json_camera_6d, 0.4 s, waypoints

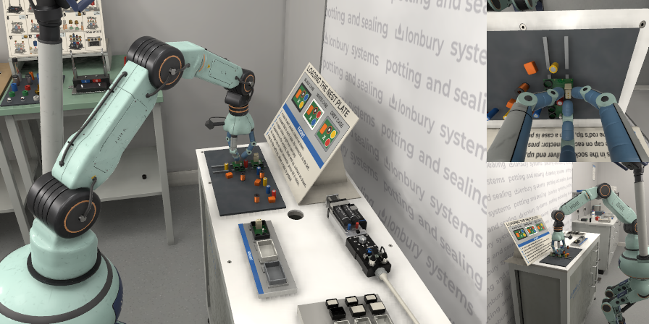R -14 -24 1530, 0 85 53, 34 -50 80, 15, tips 0 -16 147, 13 7 147, -14 8 147. Base. Camera 845, 0 -85 -53
{"arm": {"position": [-0.014, -0.024, 1.530], "rotation": [-0.940, -0.184, 0.287, 0.341, -0.500, 0.796], "gripper": 0.015, "thumb": [0.000, -0.016, 0.147], "index": [0.013, 0.007, 0.147], "middle": [-0.014, 0.008, 0.147]}, "base": [0.000, 0.000, 0.000]}

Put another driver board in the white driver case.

{"arm": {"position": [-0.015, -0.024, 1.530], "rotation": [-0.940, -0.184, 0.287, 0.341, -0.500, 0.796], "gripper": 0.005, "thumb": [0.000, -0.013, 0.146], "index": [0.011, 0.006, 0.146], "middle": [-0.006, 0.003, 0.147]}, "base": [0.000, 0.000, 0.000]}
